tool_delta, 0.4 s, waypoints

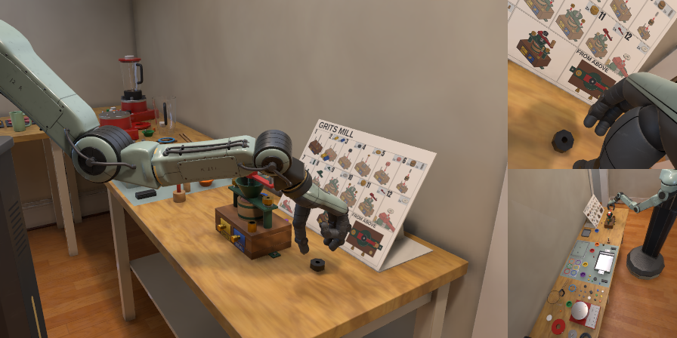R 141 465 834, -1 100 0, 92 1 38, 46, tips 19 24 149, 31 89 150, 8 89 150, -13 48 80. Base. Camera 1327, 0 33 94, 100 0 0

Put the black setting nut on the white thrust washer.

R520515562499498478501t500500500m500500499r500500500 B500500500
